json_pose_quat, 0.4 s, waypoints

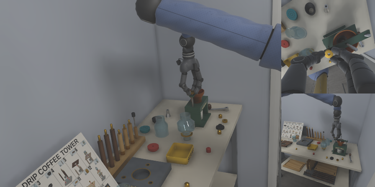R 421 -845 989, -1 0 -100, -78 -62 1, 17, tips 0 -21 177, 15 19 179, -15 17 178. Base. Camera 506 687 1620, 11 -92 -37, -99 -6 -13
{"arm": {"position": [0.421, -0.845, 0.989], "rotation": [0.003, 0.900, -0.435, -0.006], "gripper": 0.017, "thumb": [0.000, -0.021, 0.177], "index": [0.015, 0.019, 0.179], "middle": [-0.015, 0.017, 0.178]}, "base": [0.000, 0.000, 0.000]}

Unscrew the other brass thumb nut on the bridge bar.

{"arm": {"position": [0.424, -0.846, 0.990], "rotation": [0.003, 0.784, -0.620, -0.006], "gripper": 0.025, "thumb": [0.000, -0.026, 0.177], "index": [0.015, 0.024, 0.179], "middle": [-0.015, 0.022, 0.179]}}
